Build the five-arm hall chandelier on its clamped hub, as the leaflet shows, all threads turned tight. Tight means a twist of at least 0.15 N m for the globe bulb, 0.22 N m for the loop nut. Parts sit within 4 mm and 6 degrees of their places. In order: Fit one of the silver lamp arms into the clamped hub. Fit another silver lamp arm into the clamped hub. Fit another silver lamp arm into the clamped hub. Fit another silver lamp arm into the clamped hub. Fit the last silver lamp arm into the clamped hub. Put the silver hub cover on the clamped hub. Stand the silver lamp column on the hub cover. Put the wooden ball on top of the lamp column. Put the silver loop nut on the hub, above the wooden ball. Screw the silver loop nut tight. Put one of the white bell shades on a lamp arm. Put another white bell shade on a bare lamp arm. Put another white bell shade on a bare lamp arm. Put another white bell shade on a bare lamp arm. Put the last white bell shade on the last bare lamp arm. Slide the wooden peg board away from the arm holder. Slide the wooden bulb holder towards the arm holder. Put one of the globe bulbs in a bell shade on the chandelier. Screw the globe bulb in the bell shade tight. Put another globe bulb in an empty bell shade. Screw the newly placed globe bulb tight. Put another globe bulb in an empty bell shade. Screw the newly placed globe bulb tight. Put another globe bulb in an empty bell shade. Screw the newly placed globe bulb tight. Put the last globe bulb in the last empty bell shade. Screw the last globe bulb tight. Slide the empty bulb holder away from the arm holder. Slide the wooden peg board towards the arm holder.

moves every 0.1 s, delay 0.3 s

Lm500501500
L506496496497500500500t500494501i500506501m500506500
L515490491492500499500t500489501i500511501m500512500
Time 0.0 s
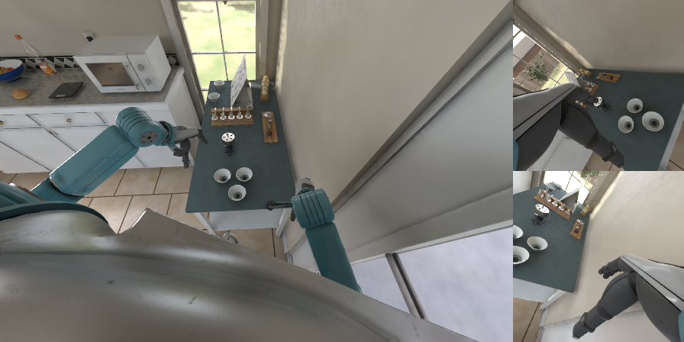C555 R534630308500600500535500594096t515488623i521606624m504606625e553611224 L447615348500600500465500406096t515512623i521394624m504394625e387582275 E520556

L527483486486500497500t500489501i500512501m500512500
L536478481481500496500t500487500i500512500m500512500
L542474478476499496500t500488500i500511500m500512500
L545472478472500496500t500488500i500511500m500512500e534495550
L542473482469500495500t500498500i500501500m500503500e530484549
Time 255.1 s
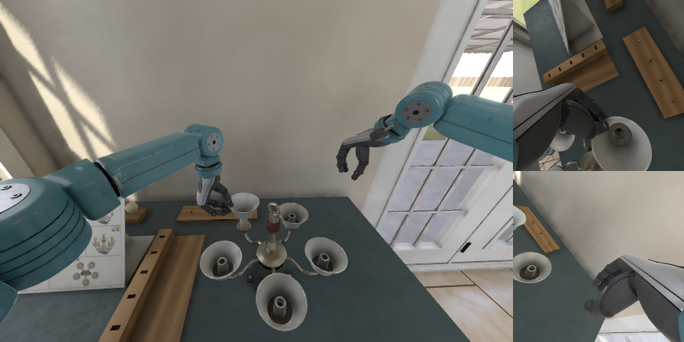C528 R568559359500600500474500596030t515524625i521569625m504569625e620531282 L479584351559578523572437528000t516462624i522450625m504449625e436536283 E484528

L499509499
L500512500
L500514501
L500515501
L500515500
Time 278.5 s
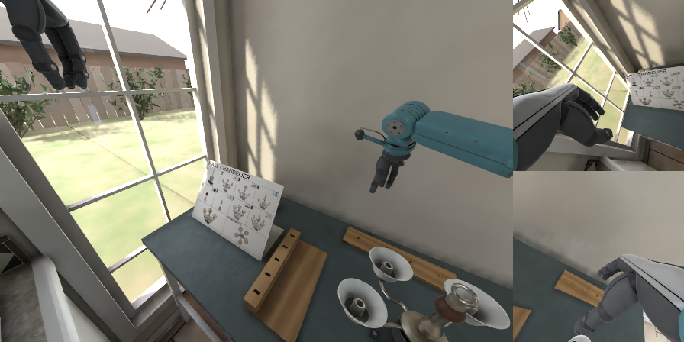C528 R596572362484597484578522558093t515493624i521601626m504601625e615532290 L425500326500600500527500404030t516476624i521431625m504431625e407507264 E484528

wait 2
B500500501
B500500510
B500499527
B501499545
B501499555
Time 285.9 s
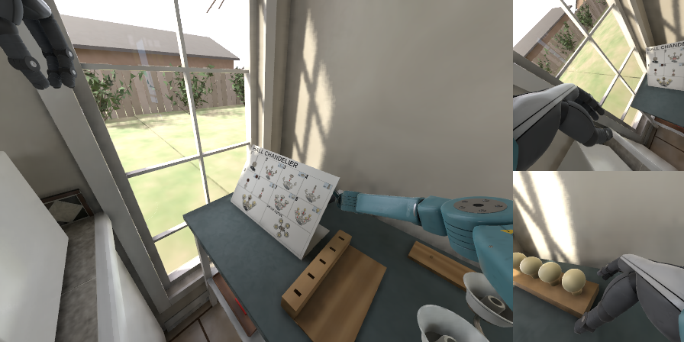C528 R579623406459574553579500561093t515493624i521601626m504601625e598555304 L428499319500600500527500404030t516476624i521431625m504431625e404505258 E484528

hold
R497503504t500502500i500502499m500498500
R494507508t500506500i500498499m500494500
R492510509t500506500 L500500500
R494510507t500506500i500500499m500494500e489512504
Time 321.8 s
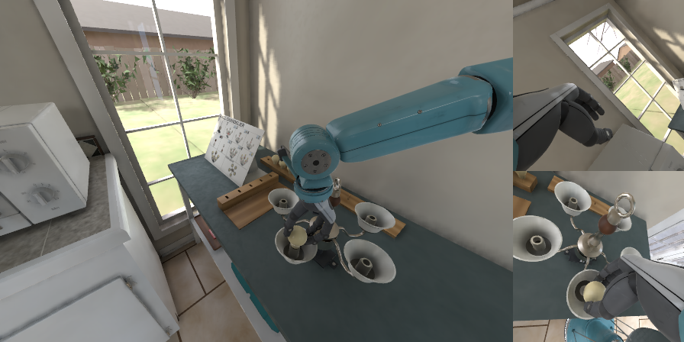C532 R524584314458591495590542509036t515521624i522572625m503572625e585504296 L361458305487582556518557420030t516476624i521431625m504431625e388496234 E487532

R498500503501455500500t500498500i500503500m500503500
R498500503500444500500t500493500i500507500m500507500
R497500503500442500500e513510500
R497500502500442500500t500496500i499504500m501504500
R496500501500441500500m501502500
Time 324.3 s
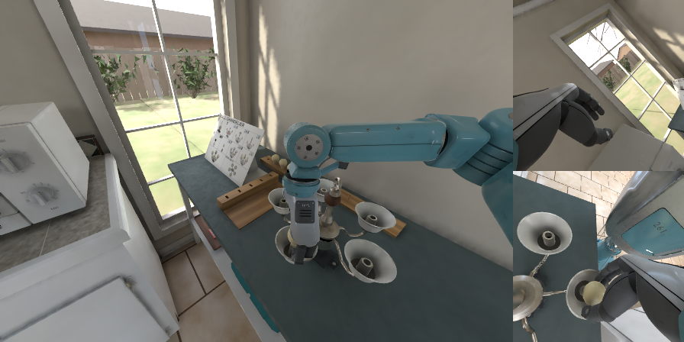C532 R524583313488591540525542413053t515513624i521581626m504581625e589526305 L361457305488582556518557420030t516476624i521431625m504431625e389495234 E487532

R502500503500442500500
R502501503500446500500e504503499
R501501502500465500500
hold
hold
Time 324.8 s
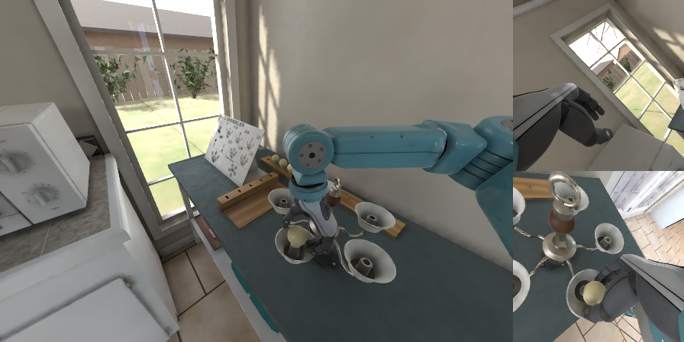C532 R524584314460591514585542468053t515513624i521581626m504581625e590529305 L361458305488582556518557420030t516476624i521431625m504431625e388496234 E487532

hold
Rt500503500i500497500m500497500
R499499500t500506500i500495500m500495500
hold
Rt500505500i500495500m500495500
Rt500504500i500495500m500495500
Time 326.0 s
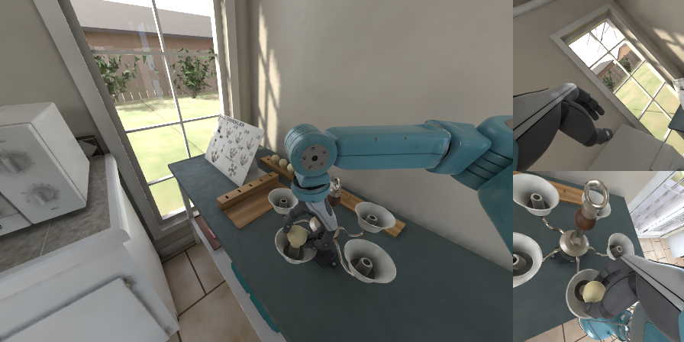C532 R524584314459591510588542477038t515520625i521574626m504572626e590529305 L361457305487582556518557420030t516476624i521431625m504431625e388496234 E487532

R497500497499557500500t502516496
R497500497500557500500t502517496e499494499
R496500498500557500500i499487497
R496500499500558500500e504494497
R496500500500558501500e506494496
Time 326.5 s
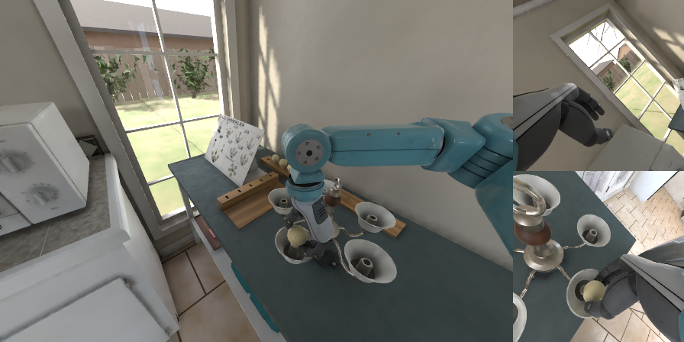C532 R524584313484590540534543416036t514522624i522573625m504572625e588527305 L361457305487582556518557420030t516476624i521431625m504431625e389496234 E487532

R496500500500557501500e505495496
R496500501500557501500e506495496
R496500502500557500500e507493495
R497500502500557501500e507493494
R498500503500558501500
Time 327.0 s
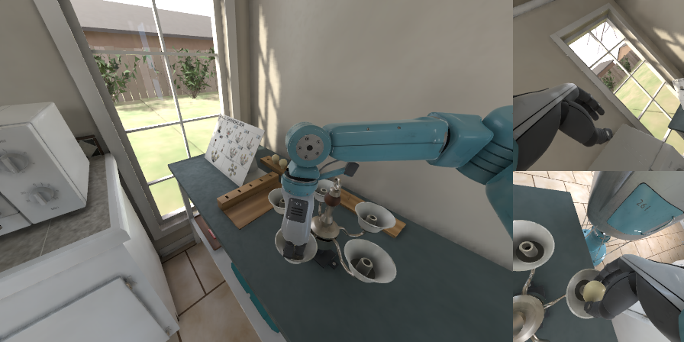C532 R523584313523590537452543423035t514522624i522573625m504572625e591524303 L361457305487582556518557420030t516476624i521431625m504431625e389496234 E487532

R498500503500558501500t504518496e507491493
R499500504500557501500
R500500504500557501500e504489493
R501500504500558501500e503488493
R502500503500558501500e502487493
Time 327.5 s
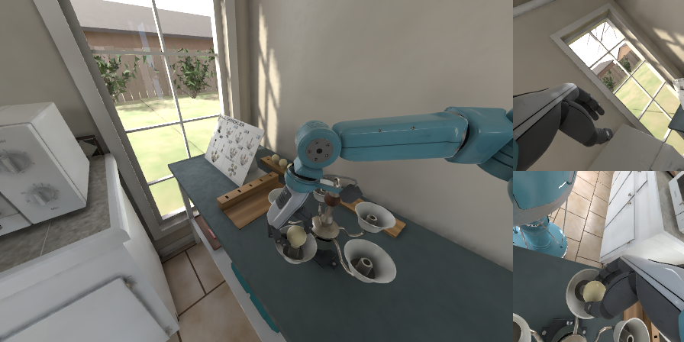C532 R523584314542590495410543512035t514522624i521572625m504572625e594520300 L361457305487582556518557420030t516476624i521431625m504431625e388496234 E487532

R503500502500557501500
R503500502500557500500
R503500502500558500500e495488497
R504500501500558500500
R504500500500558500500e491486497
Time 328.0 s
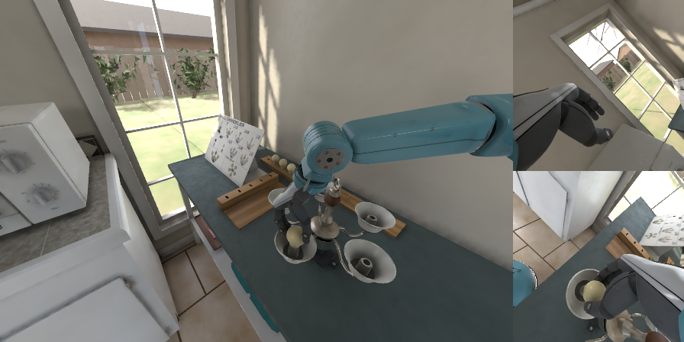C532 R523584314520591463456542580035t515522624i521572625m504572625e595514297 L361458305487582556518557420030t516476624i521431625m504431625e388496234 E487532

R504500499500558500500
R504500498501557500500
R503500497500557500500e487490500
R503500497500558500500
R502500497500554500500
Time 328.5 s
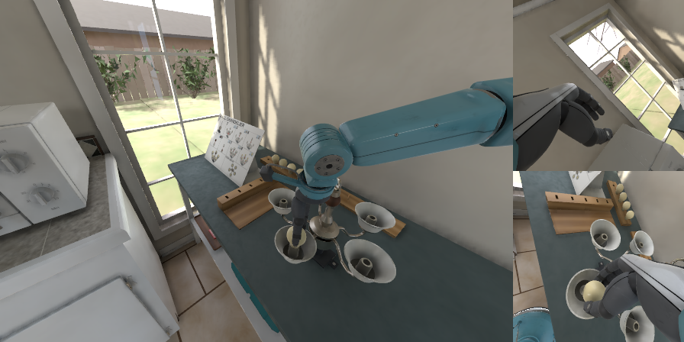C532 R524584314478591464547542577035t515522624i521572625m504572625e591508296 L361458305488582556518557420030t516476624i521431625m504431625e388496234 E487532

R501500498500534499500t502515497i499490498m500497499
R501500500500513499500t502512497i499491498
hold
R500500500500500500500m501498499
Rt502513498i499492499
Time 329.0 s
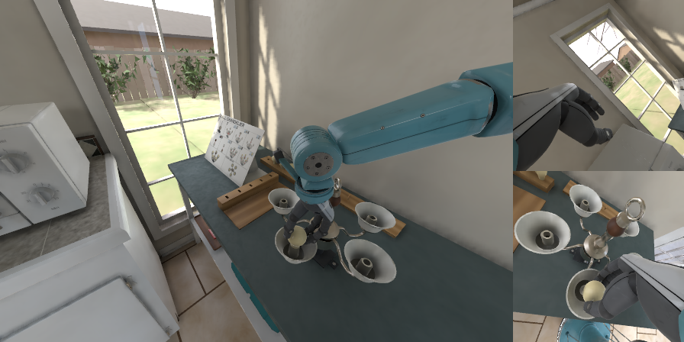C532 R524584314459591492589542518036t515521624i521572625m504572625e586505296 L361458305487582556518557420030t516476624i521431625m504431625e388496234 E487532

Rt501506499i499496499m500499500
Rt500499500i500499500m499500500
R501500500500501500500i500501500m499501500
Rt500498500i500501500m500501500
R500500501500488500500t500498500i500502500m500502500e501499499
R499500503500465500500t500498500i500503500m500503500
R498500504500448500500t500494500i500506500m500507500
R497500503500443500500t500495500e512510500
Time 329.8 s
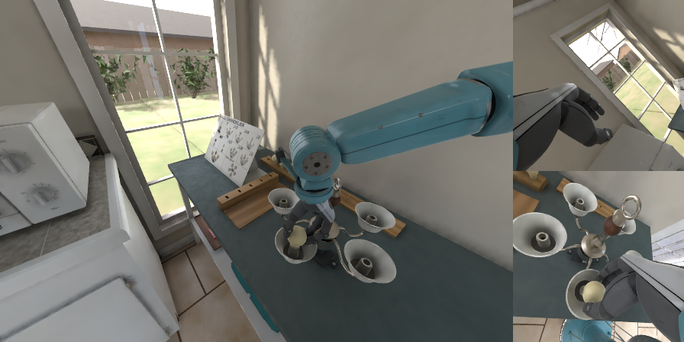C532 R524584314459591492589542518040t515518624i521574625m504573625e586505296 L361458305487582556518557420030t516476624i521431625m504431625e388496234 E487532

R497500503500443500500
R496499502500443500500
R496500501500442500500e509511501
R496500500500442500500e507509501
R496500499500443500500e507511502
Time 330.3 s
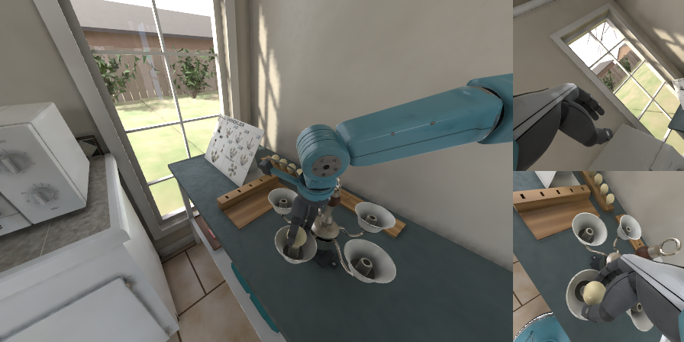C532 R524584314487591460529542586052t515513624i521580625m504580625e592511297 L361458305488582556518557420030t516476624i521431625m504431625e388496234 E487532

R496500498500443500500e504513504
R496501498500443500500e501512505
R497500498500443500500e500511505
R498500496500442500500
R499500496500442500500
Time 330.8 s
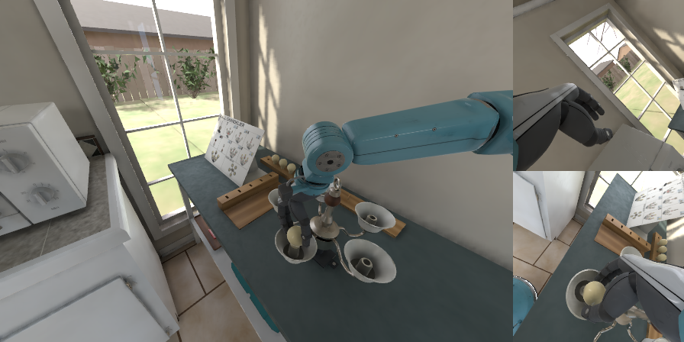C532 R523584314525591466448542574052t515513624i521580625m504580625e595516298 L361457305487582556518557420030t516476624i521431625m504431625e388496234 E487532

R500500496500443500500e495509506
R501500496500443500500e494508506
R502500496500442499500e493509507
R502501496500442499500e493508506
R503501497500443500500e491507506
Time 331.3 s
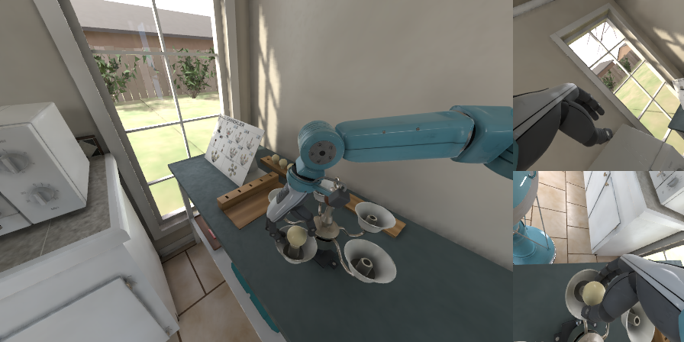C532 R523584314542591504410542493052t515513624i521580625m504580625e593522301 L361457305487582556518557420030t516476624i521431625m504431625e388496234 E487532

R503500498500443500500
R504500499500443500500e492506505
R504500500500442500500e493504504
R504500500500442499500e496503503
R504500500500443499500e497502502
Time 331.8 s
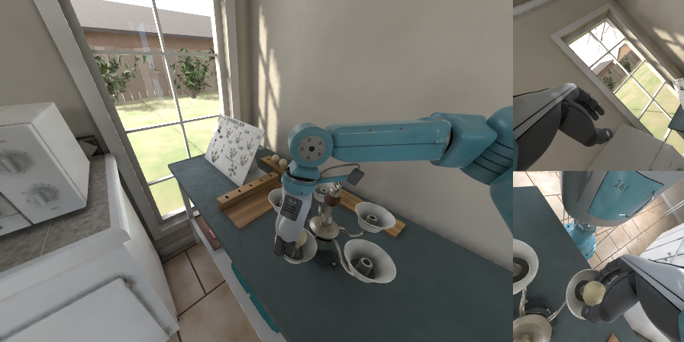C532 R524584314514591540470542415052t515513624i521580625m504580625e590526304 L361457305488582556518557420030t516476624i521431625m504431625e388496234 E487532

R504500501500443500500e498502501
R503500503500443500500
R502500503500455500500
R501500501500477500500
R500500500
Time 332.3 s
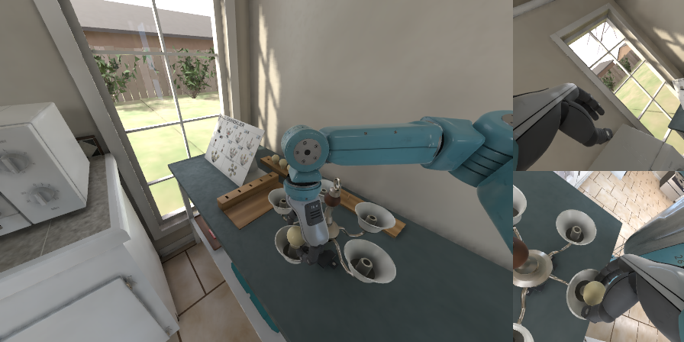C532 R524584314476591535552542426052t515513624i521580625m504580625e589528305 L361458305487582556518557420030t516476624i521431625m504431625e388496234 E487532

hold
hold
hold
hold
R500500500500501500500t500506500i500495500m500496500
hold
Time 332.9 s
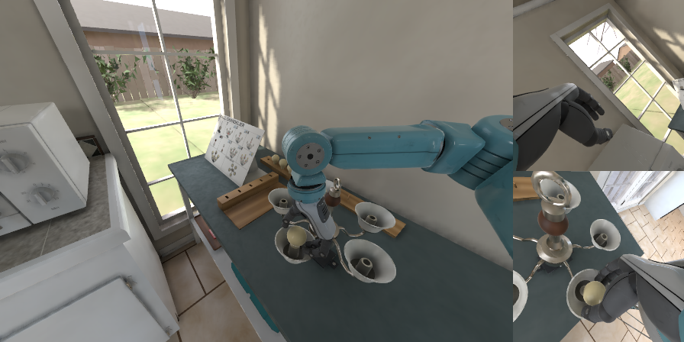C532 R524584314466591526572542445052t515513624i521580625m504580625e589529305 L361458305487582556518557420030t516476624i521431625m504431625e388496234 E487532

R500500500500501500500t500506500i500495500m500496500
Rt500504500i500495500m500496500
Rt500504500i500495500m500496500
Rt500499500i500495500m500496500
Ri500501500m500496500
Ri500501500m500496501
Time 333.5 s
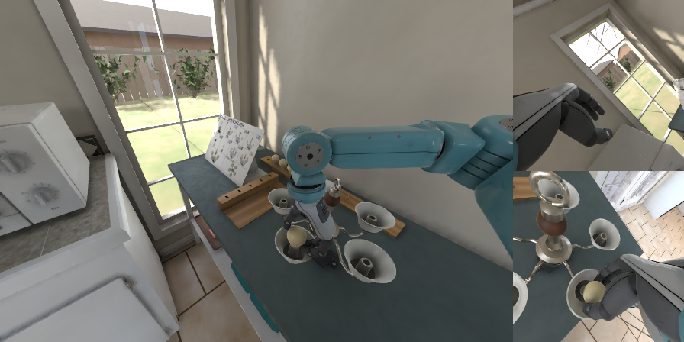C532 R524584314467591526571542444040t515519624i521573625m504574625e589529305 L361458305487582556518557420030t516476624i521431625m504431625e388496234 E487532

Rt500501500i500498500m500501500
R499500500500504500500t500509499i500493499m500499499
R498500499500521500500t501516498i500489498m501497499
R498500498500540500500m501495499e498497500
R497500497500551500500t502515498i499489498m500494499
R497500498500553500500t502516496i499487497m500493498e502494498
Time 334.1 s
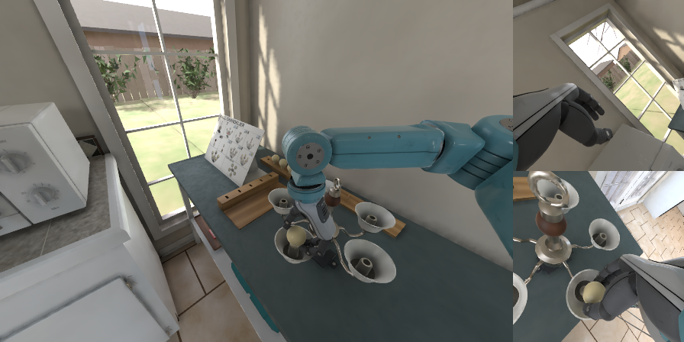C532 R524584314468591528568542440038t515519624i521572626m504572625e589529305 L361458305487582556518557420030t516476624i521431625m504431625e388496234 E487532

R497500499500553500500t502518496i499486497
R496500499500554500500t503521495i499486496m500493498
R496500500500554500500e504495497
R497500501500554501500i499486496e506493495
R497500502500553501500
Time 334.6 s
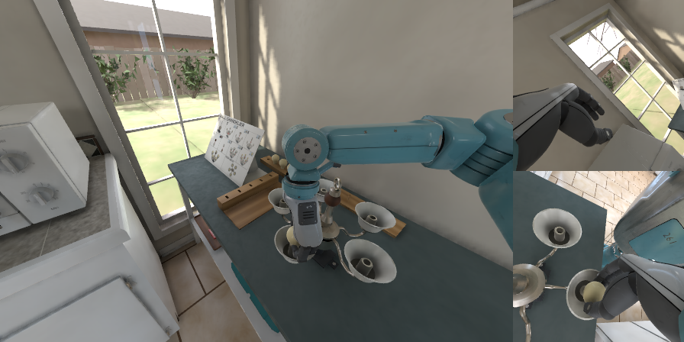C532 R524584313508590542485543411036t514520624i522571625m504571625e589526305 L361457305487582556518557420030t516476624i521431625m504431625e389496234 E487532

R498500502500553501500
R498500503499554500500e507492494
R499500503500554500500
R499500504500554501500
R500500504500554501500e507491493
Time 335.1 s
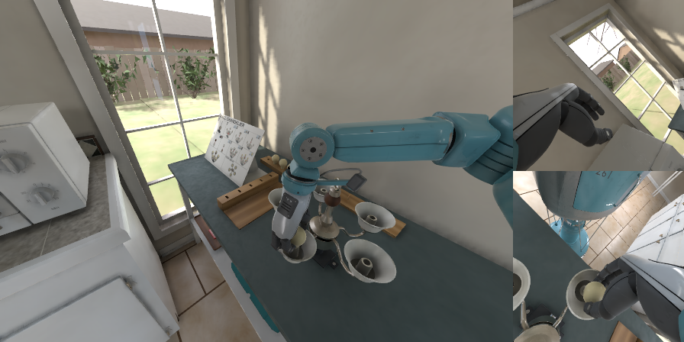C532 R523585314537590522422543455035t514520624i522571625m504571625e592523302 L361457305488582556518557420030t516476624i521431625m504431625e388496234 E487532

R501500504500553501500e505489493
R502500503500552500500e504488493
R502500502500545500500
R502500502500536500500
R502500502501532501500
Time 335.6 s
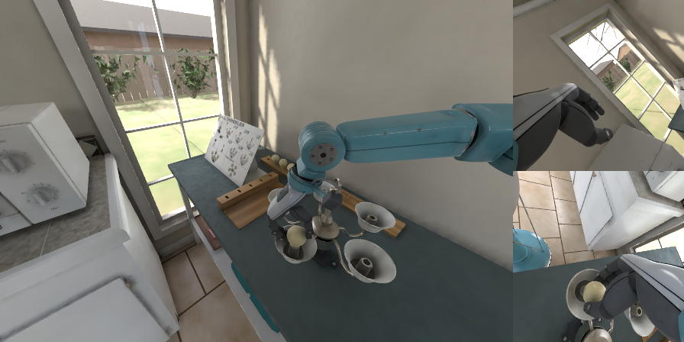C532 R523585314538591482419542540035t515520624i522571625m504571625e595518299 L361458305487582556518557420030t516476624i521431625m504431625e388496234 E487532

R502500502501532500500e500493497
R502500501500532500500t507521495
R502500501500531500500
R503500501500531500500e498491497
R503500501500530500500
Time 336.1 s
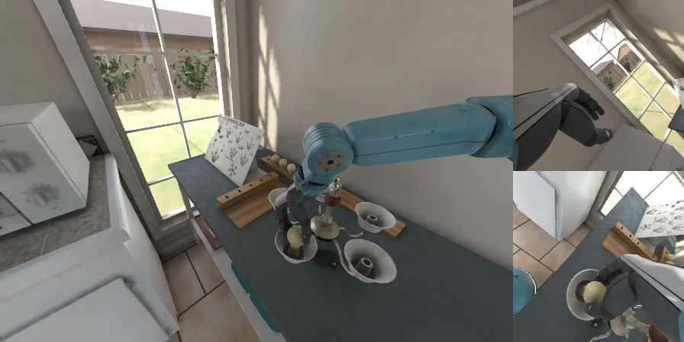C532 R523585314517591461464542583035t511521624i523570625m504571625e595515298 L361457305488582556518557420030t516476624i521431625m504431625e389496234 E487532

R503500500501520500500t510520495i497485496
R502500500
R502500500500502499500t514520496m500492498
hold
hold
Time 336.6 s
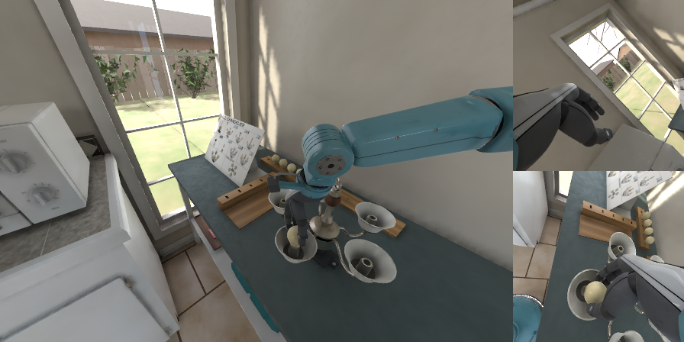C532 R523585314500591458497542591034t510521624i522571625m504571625e594512297 L361458305488582556518557420030t516476624i521431625m504431625e389496234 E487532

hold
Rt509516497i499488497m500495499
R500499500500502499500t503505499i499496499m500498499
Rt500499500i500501500m500501500
Rt500498500m500501500
Rt500498500i500501500m500502500
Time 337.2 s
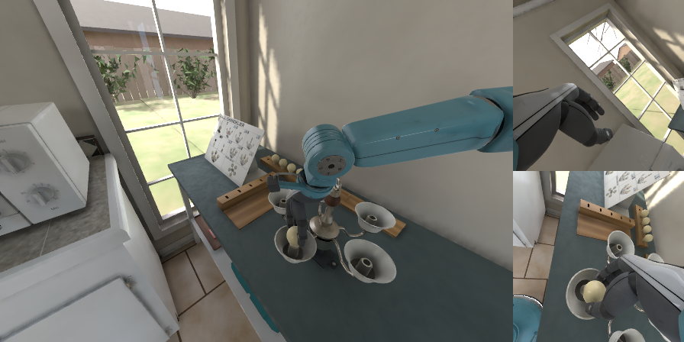C532 R524585314501590457498543590035t512521624i522572626m503571625e594512297 L361457305487582556518557420030t516476624i521431625m504431625e388496234 E487532

Rt500498500i500502500m500502500
Rt501495500i500506500m500506500
Rt502493501i499509500m501509500
Ri499507500m501507500
Rt502496501i499503500
Rt502499500
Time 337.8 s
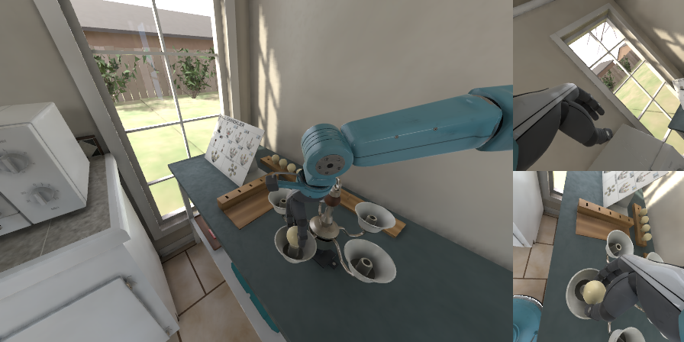C532 R524585314501591458499542591048t512515624i522579626m503578626e593512297 L361457305487582556518557420030t516476624i521431625m504431625e388496234 E487532

R500498500t502498500i500502500m500502500
R500489499t501493500i500507500m500507500
R500479500
R500474500
R500471501
R500466505
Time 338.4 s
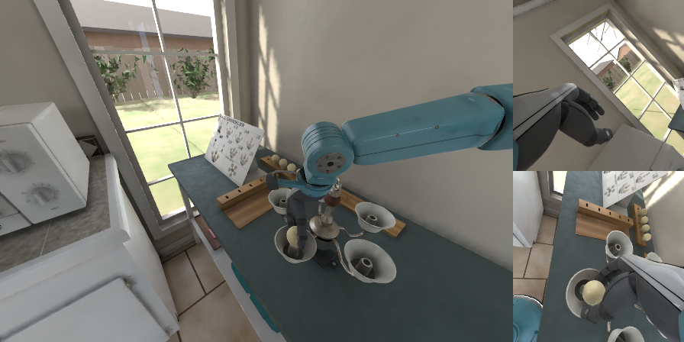C532 R524580314501591458499542591065t515507625i521587626m504587626e594511296 L361457305487582556518557420030t516476624i521431625m504431625e388496234 E487532

R502465514e498488493
R504480533e494496501
R507497551e491507510
R511508560e490513514
R516511558e491514513
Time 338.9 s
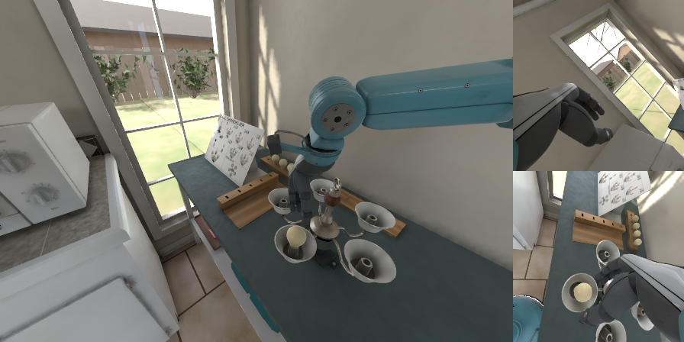C532 R524565321501591458499542591068t515505625i521589626m504588625e593506293 L361457305487582556518557420030t516476624i521431625m504431625e389496234 E487532

R527512552e499515509
R539513544e509517504
R550513531e520516497
R555512520e526515492
R553510512e527513489
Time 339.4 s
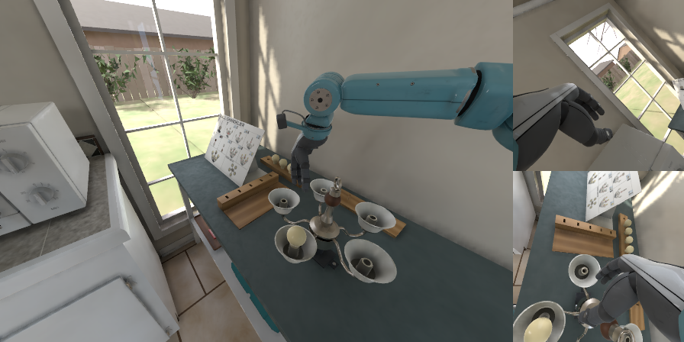C532 R534569347501590457499543590068t515505625i521589626m504588625e591514299 L361458305487582556518557420030t516476624i521431625m504431625e388496234 E487532

R548509508e523509488
R538507506e518507489
R527504504
R514502502
hold
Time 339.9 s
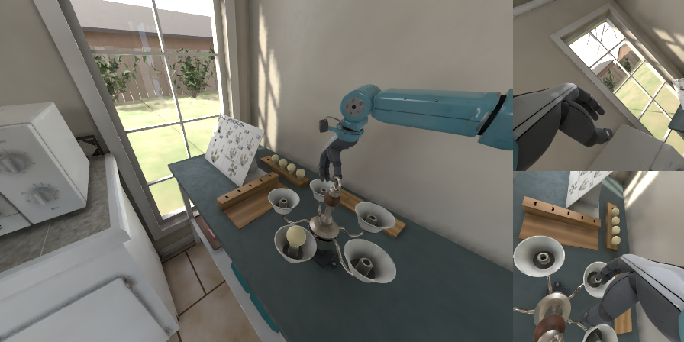C532 R560575356500591458499542591068t515505625i521589626m504588625e603520294 L361457305488582556518557420030t516476624i521431625m504431625e388496234 E487532

hold
R500500500
hold
B503502500
B511505500
B522510500
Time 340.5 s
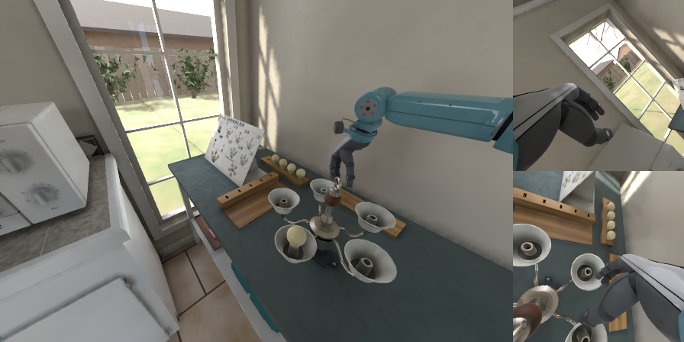C532 R566575356501591458499542591068t515505625i521589626m504588625e605521293 L361457305487582556518557420030t516476624i521431625m504431625e389496234 E487532

B533515500
B541520501
B548523501
B554525501
B557526500
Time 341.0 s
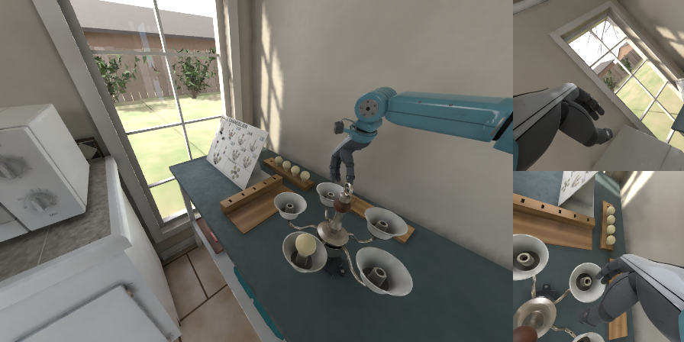C532 R565576356501591458499542591068t515505625i521589626m504588625e605521293 L361457305487582556518557420030t516476624i521431625m504431625e388496234 E487532

B558527500
B557527501
B554526501
B549523501
B542520500
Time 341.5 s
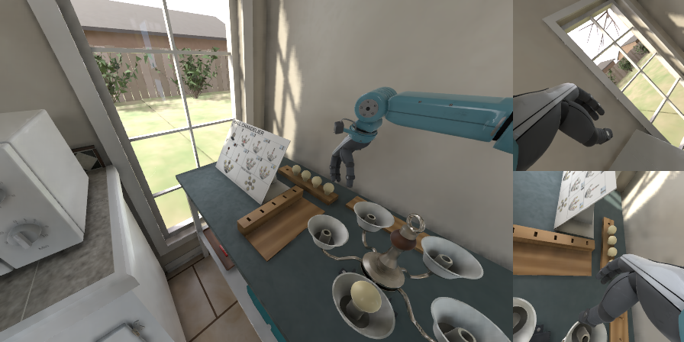C532 R566576356501591458499542591068t515505625i521589626m504588625e603521296 L361457305487582556518557420030t516476624i521431625m504431625e386496237 E487532

B534516500
B524511500
B514506500
hold
hold
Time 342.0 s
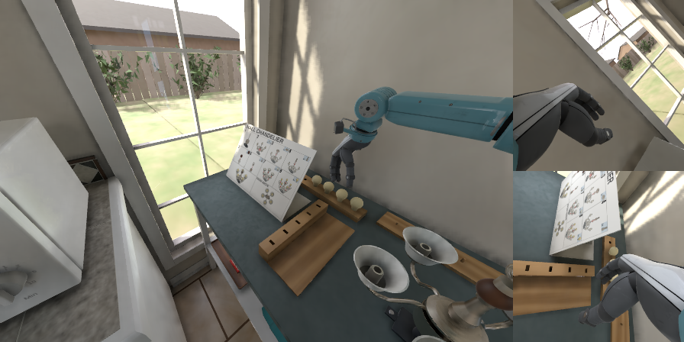C532 R566575356501590457499543590068t515505625i521589626m504588625e604521294 L361458305488582556518557420030t516476624i521431625m504431625e388495235 E487532

hold
hold
hold
hold
hold
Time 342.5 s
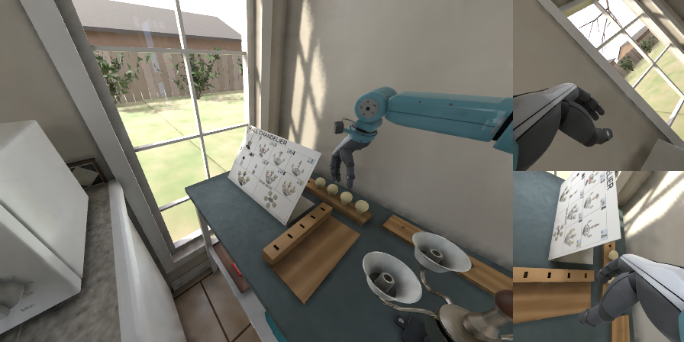C532 R565575356501591458499542591068t515505625i521589626m504588625e605521293 L361457305487582556518557420030t516476624i521431625m504431625e388496234 E487532

E495499
E474495
E442490
E409484
E388480
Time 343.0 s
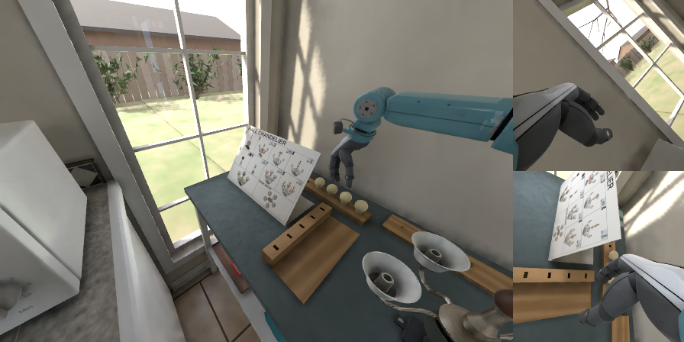C531 R558576360503591458494542590068t515505625i521589626m504588625e601521299 L357458297484582555523557421030t516476624i521431625m504431625e388496228 E484532

E383479
E396482
E425487
hold
hold
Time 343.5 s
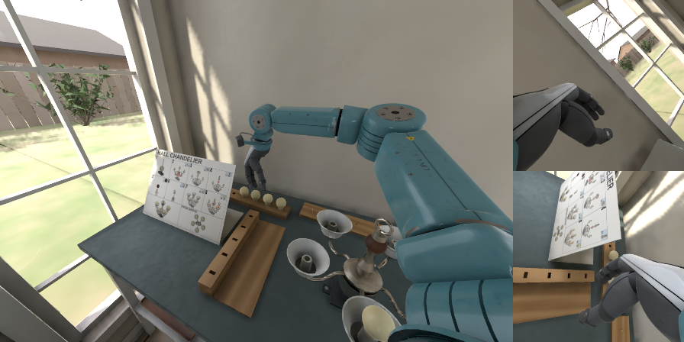C526 R477578370526591466446542573068t515505625i521589626m504588625e546523342 L342460209457582538562557446030t516476624i521431625m504431625e406498167 E451526

hold
hold
hold
hold
hold
R501506510501502501500
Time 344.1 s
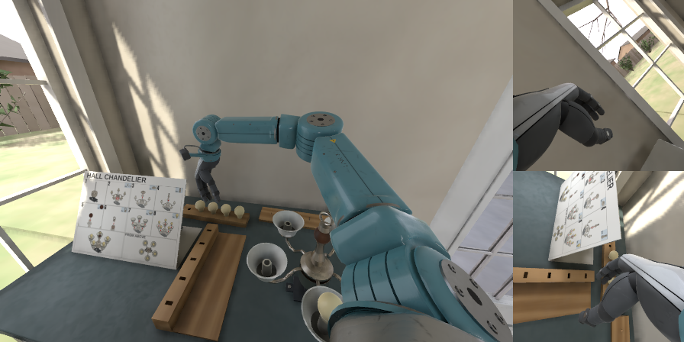C525 R464578367529591469439542567068t515505625i521589626m504588625e535524346 L344460193454582534567557452030t516476624i521431625m504431625e412499158 E446525

R501514521502503502500
R502521532504505503500
R502525538505506503500
R503529544505507504500
R503531547506508504500
R503531548506508504500e486516502
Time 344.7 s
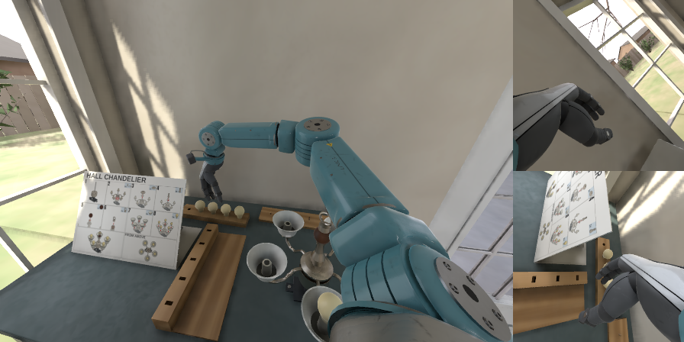C525 R464586379523593471443537573068t515505625i521589626m504588625e534528347 L344460193454582534567557452030t516476624i521431625m504431625e412499158 E446525

R503530546506508504500e483516501
R502530538506506504500
R502529528504504503500
R500525515
R500520505501501501500
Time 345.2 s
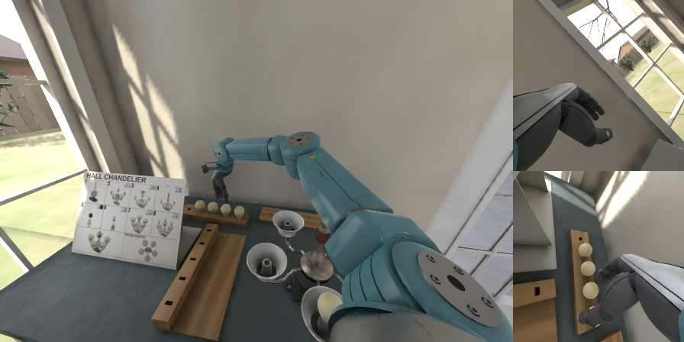C525 R465602403514597478451526583069t515505625i521589626m504588625e527538348 L344460193454582534567557452030t516476624i521431625m504431625e412498158 E446525

R499512500
hold
hold
hold
hold
